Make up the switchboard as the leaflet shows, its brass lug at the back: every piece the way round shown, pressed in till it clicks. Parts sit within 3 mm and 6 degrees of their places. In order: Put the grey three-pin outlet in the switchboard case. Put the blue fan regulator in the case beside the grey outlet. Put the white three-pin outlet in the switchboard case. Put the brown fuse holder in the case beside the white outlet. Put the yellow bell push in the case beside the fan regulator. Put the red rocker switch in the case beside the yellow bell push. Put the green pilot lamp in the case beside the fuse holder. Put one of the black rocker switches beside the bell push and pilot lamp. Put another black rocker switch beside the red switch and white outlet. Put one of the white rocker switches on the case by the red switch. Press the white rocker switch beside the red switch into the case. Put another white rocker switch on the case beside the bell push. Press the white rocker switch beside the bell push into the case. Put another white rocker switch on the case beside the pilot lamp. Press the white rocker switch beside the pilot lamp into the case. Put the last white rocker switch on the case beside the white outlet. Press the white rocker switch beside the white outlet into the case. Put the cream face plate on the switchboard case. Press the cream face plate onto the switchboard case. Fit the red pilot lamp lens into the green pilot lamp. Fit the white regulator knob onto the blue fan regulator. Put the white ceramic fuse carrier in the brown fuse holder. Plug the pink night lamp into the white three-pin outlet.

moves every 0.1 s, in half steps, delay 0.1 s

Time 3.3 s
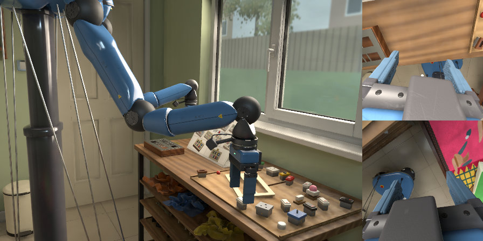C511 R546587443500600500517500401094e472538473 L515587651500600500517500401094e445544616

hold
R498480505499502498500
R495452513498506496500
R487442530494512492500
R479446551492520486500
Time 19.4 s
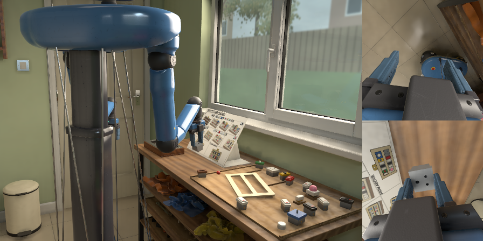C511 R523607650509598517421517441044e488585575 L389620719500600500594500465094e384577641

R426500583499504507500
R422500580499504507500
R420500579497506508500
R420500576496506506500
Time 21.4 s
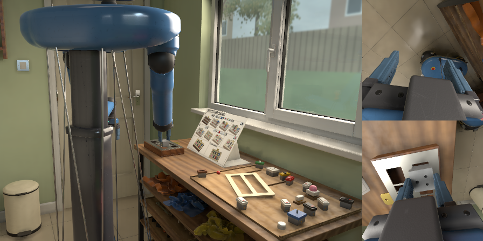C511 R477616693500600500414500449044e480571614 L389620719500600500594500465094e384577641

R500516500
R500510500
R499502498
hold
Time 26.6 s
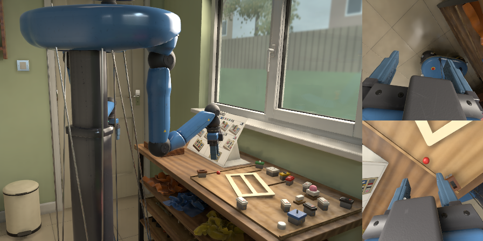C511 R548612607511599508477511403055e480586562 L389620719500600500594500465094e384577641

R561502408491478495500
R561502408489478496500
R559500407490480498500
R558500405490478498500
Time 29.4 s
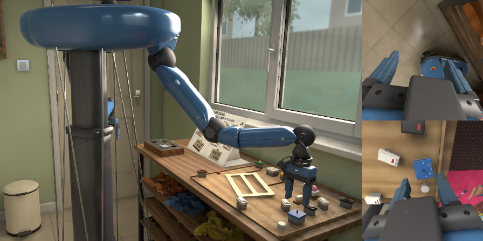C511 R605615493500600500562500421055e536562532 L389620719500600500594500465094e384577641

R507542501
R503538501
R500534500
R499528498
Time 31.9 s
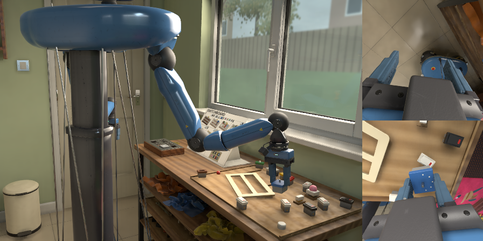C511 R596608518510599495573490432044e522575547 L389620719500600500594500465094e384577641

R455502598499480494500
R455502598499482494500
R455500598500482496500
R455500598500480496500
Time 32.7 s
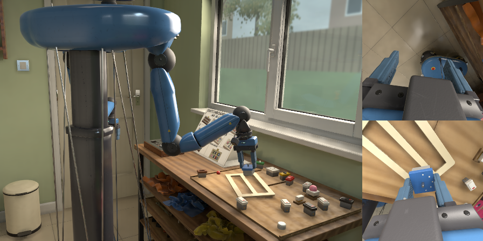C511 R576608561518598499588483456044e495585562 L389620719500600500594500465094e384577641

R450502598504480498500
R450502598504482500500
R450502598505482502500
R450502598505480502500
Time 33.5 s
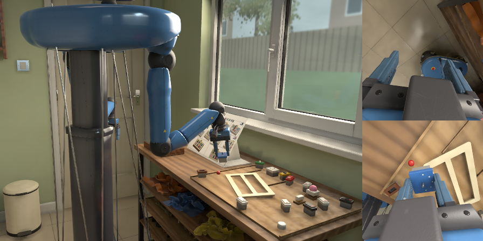C511 R553608604517598508597484483044e482586563 L389620719500600500594500465094e384577641

R448502597506480504500
R447502595504480505500
R445500596503480503500
R446500598503482503500
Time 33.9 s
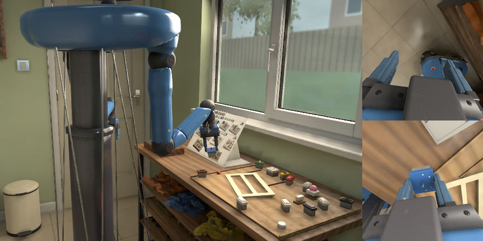C511 R541608625514598513599487497044e483586565 L389620719500600500594500465094e384577641

R445500596502482504500
R445500596500480504500
R443500597500480504500
R442500595500480504500
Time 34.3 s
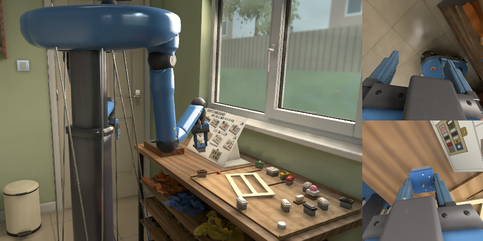C511 R529608645509598515599489512044e488586573 L389620719500600500594500465094e384577641

R442500595499480503500
R443500592497480503500
R443500592495482504500
R441500593495482503500
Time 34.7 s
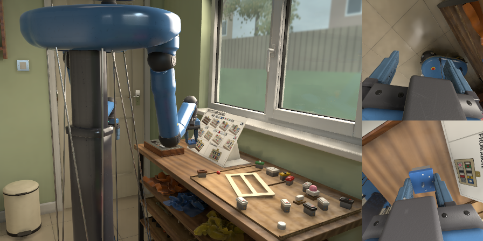C511 R516608665505599514596492526044e490583586 L389620719500600500594500465094e384577641

R441498593495480503500
R441498591495480503500
R443500586494482501500
R445502582494482501500
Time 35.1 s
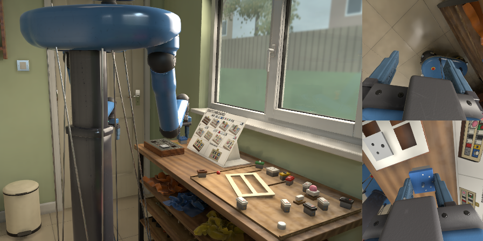C511 R504609685502600509591495540044e490576603 L389620719500600500594500465094e384577641

R451506575492484502500
R457512564492486502500
R472522539492492502500
R488526517494496501500
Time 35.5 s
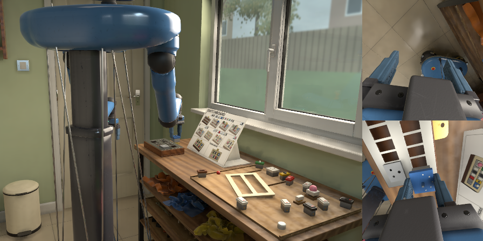C511 R493611700501600502586498550044e487567619 L389620719500600500594500465094e384577641

R497518503
hold
hold
hold
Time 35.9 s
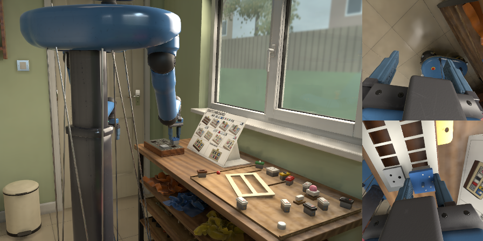C511 R493614701500600500586500551044e486564622 L389620719500600500594500465094e384577641

R496506502
R494514501
R496516500
R499516498
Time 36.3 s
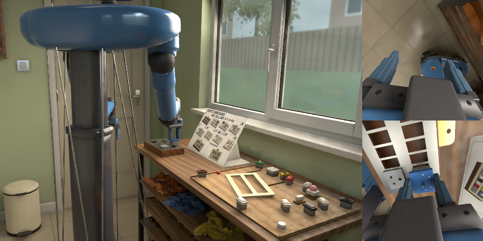C511 R492616702500600500586500551044e486564622 L389620719500600500594500465094e384577641

R500518500
R500518500
R500510500
R500502500501500502500
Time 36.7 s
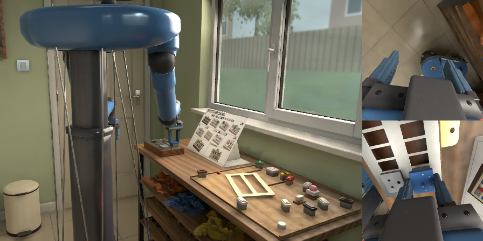C511 R492620701500600500586500551044e486565622 L389620719500600500594500465094e384577641

hold
R500500500500500500500
hold
R500506500
R500514500
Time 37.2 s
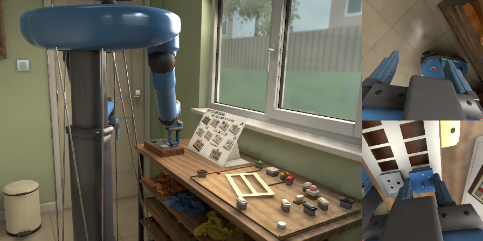C511 R492620701500600500586500551044e486565622 L389620719500600500594500465094e384577641

R500516500
R498516501
R498516501
R500516500
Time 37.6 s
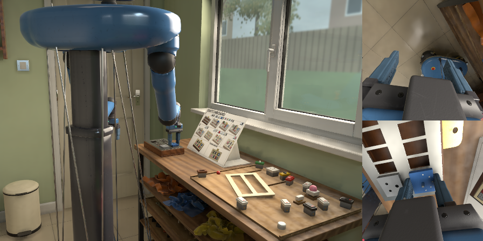C511 R492624701500600500586500551044e486565622 L389620719500600500594500465094e384577641

hold
R501512502
hold
hold
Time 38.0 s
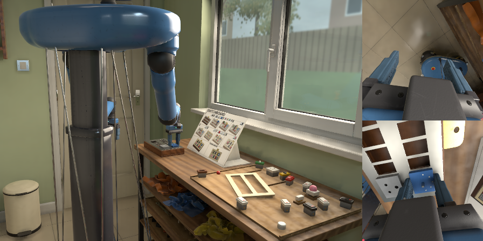C511 R492624701500600500586500551044e486564622 L389620719500600500594500465094e384577641

R501506502
R501500502
R499498503
R499496503
hold
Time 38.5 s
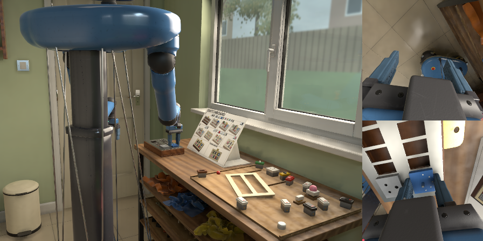C511 R492624701500600500586500551044e486565622 L389620719500600500594500465094e384577641

hold
R499496503500500500514
R499496503500500500511
hold
hold
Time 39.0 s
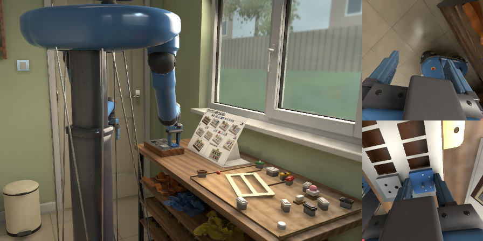C511 R492624702500600500586500551054e486565622 L389620719500600500594500465094e384577641

hold
hold
R501486497
R502464499502500499500
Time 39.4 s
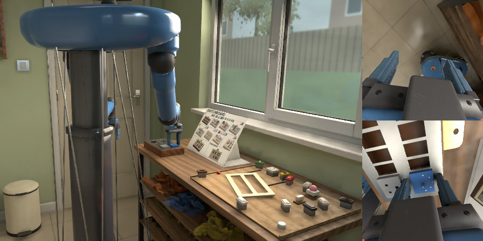C511 R492624702500600500586500551055e486564622 L389620719500600500594500465094e384577641

R511452486
R531456462503502501500
R548468443503502501500
R560482429502502499500
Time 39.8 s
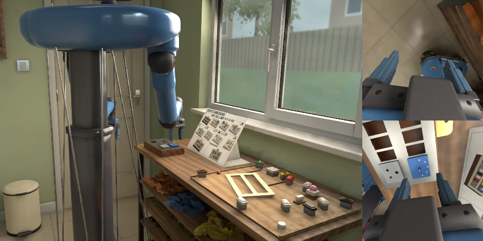C511 R496614696500600502586499551055e487568618 L389621719500600500594500465094e384577641

R563492422502502499500 L502498499
R567498421504502498500
R569502420504502498500
R568502418503502497500
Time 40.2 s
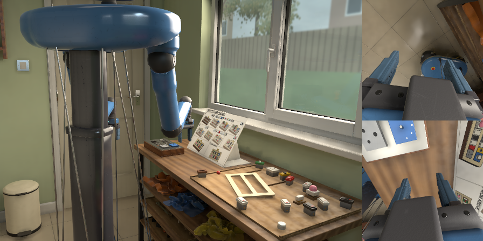C511 R511612680501600505587497549055e491576604 L389620719500600500594500465094e384577641

R569500420503502497500
R572500421503502497500
R572502421
R572502423500502496500
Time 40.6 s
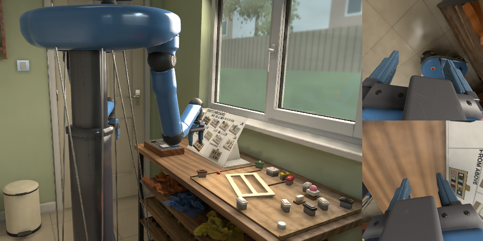C511 R526612662503600508587494548055e493581590 L389620719500600500594500465094e384577641

R575500424
R576500426498502496500
R577500427498504496500
R579500428497504497500
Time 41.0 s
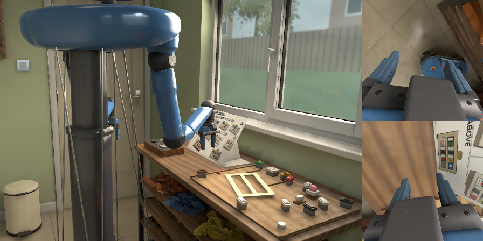C511 R543613646505600508588492547055e495583582 L389620719500600500594500465094e384577641

R583500431497502497500
R583500436497502497500
R585500437497502497500
R587500440497502499500
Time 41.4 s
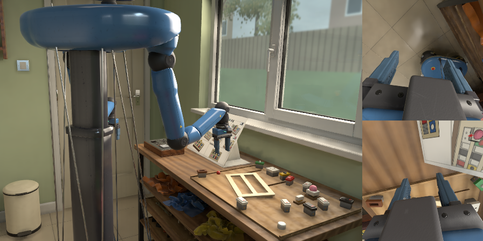C511 R561613630506600506589491545055e499583579 L389620719500600500594500465094e384577641

R590500446496502500500
R593500449494502501500
R595498452496502502500
R595498457496502502500
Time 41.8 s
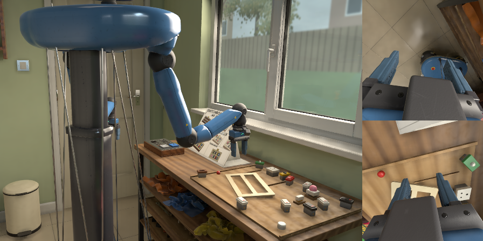C511 R581613618505600503589494544055e510580579 L389620719500600500594500465094e384577641

R596500460496502502500
R597500467497502503500
R595500472497502503500
R591500478499502503500
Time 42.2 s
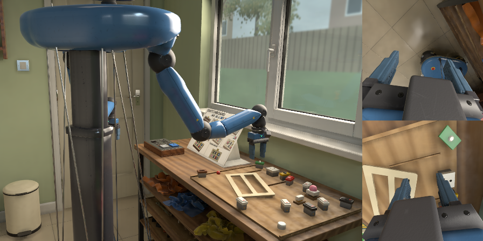C511 R602613610502600501590497543055e526573581 L389620719500600500594500465094e384577641

R581504485499502503500
R566508490498502501500
R543508493498502501500
R519504498
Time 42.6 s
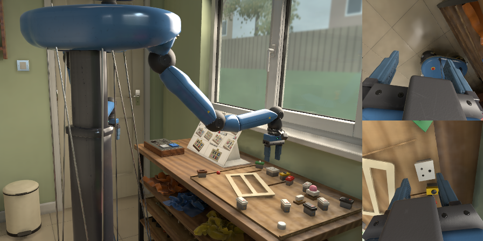C511 R618615606500600500591500542055e541562582 L389620719500600500594500465094e384577641

hold
hold
hold
hold
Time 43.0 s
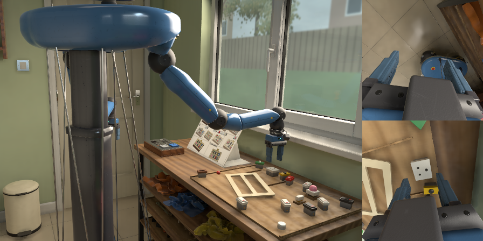C511 R619615606500600500591500541055e543559582 L389620719500600500594500465094e384577641

R497520503500498500500
R496538506500496500500
R495542504500496500500
R498536501
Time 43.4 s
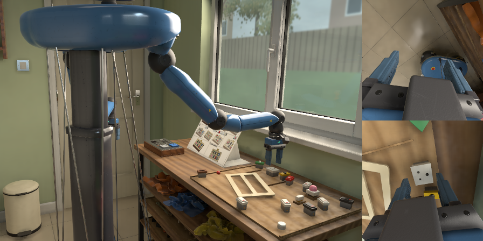C511 R619620607500600500590500543055e543560583 L389620719500600500594500465094e384577641

R497532499
R500526500
R500516500
hold
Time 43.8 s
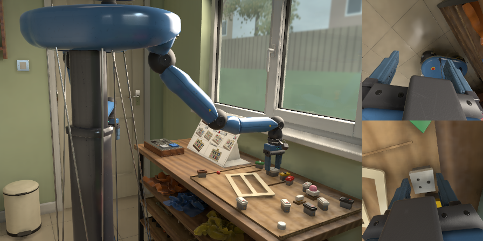C511 R619627607500600500590500544055e543560583 L389620719500600500594500465094e384577641

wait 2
R500498500500500500460
R500498500500500500460
R500500500500500500460
R499500498500500500460
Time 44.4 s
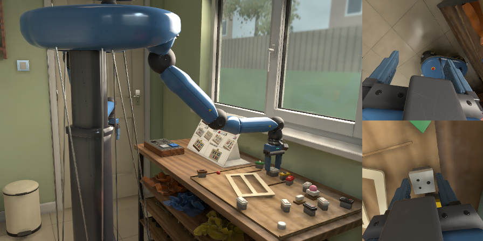C511 R619627607500600500590500544048e543560583 L389620719500600500594500465094e384577641

R499500498500500500490
R500500500500500500490
R500486500501500497490
R500464500502500495500
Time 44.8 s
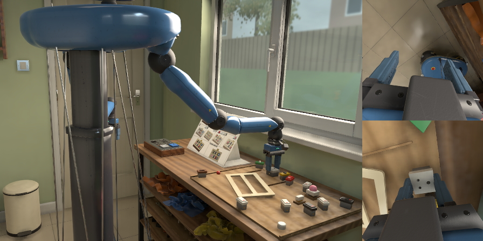C511 R619627607500600500590500544044e543560583 L389620719500600500594500465094e384577641

R489442501502500495500
R472428502502500495500
R450434505502500495500
R427450509503498497500
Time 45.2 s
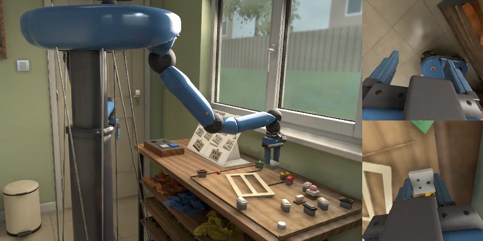C511 R616616607504600501590495543044e538565581 L389620719500600500594500465094e384577641

R411468517503498497500
R403484523504498494500
R399496529504498494500
R398500536505498496500
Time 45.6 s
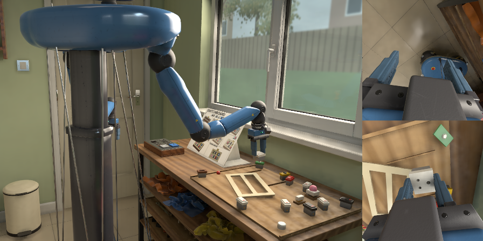C511 R598608611509599504589490544044e522575580 L389620719500600500594500465094e384577641

R399500544505498497500
R402500550505498497500
R406500554504498500500
R407502560505496502500
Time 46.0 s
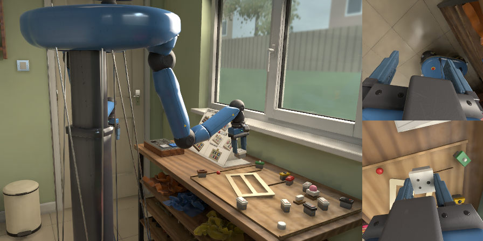C511 R576608620513599508588485545044e506582577 L389620719500600500594500465094e384577641

R409502566505496502500
R413500569505498502500
R417498573506498504500
R418500575504498505500
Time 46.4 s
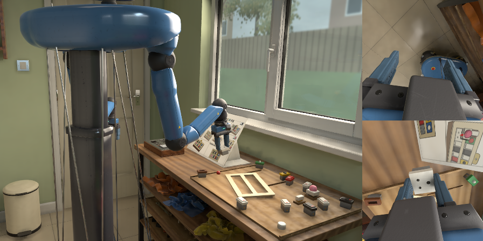C511 R556608634513599511587484546044e497584577 L389620719500600500594500465094e384577641

R421500578503498505500
R423500582503496505500
R426500583501496506500
R426500584499498507500
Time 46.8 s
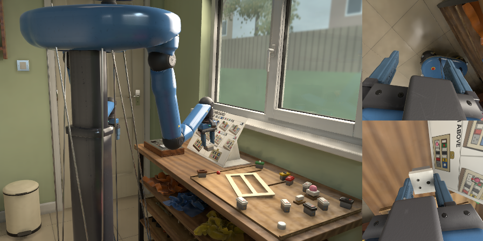C511 R539608650509599513587486547044e494584582 L389620719500600500594500465094e384577641

R428500584498498505500
R428500584498498505500
R429498585496498506500
R432498582492498506500
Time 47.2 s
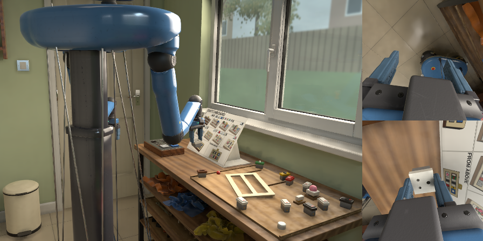C511 R523608669505599512587490549044e493580593 L389620719500600500594500465094e384577641

R437498573489498505500
R447498562486498504500
R466498540488498503500
R485498516495500503500
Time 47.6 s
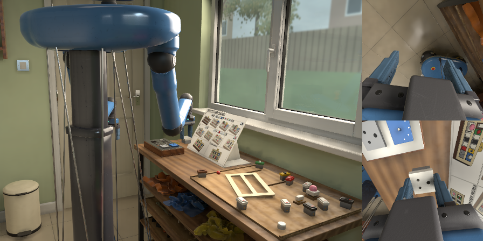C511 R509608685502600503586497551044e492573609 L389620719500600500594500465094e384577641

R496498502
hold
hold
B501503500
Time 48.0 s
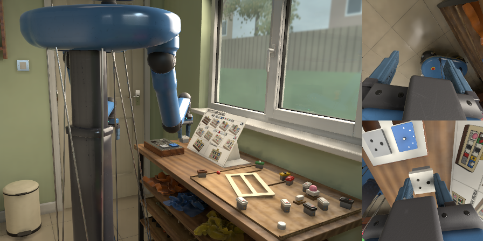C511 R507608687500600500586499551044e492572612 L389620719500600500594500465094e384577641

B504511500
B508524501
B511536501
B514545501
